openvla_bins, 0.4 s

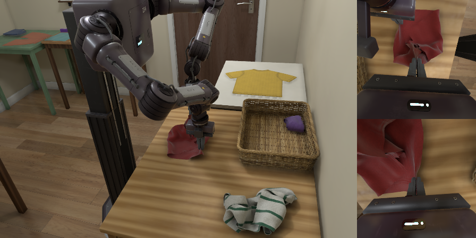R 97 117 1242, 7 84 54, 95 10 -29, 2. L 61 -25 1313, 1 93 36, -96 -10 28, 2. Base. Camera 820, -8 -84 -54

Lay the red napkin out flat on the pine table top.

125 111 114 128 128 128 0 129 128 133 128 128 128 0 128 128 128
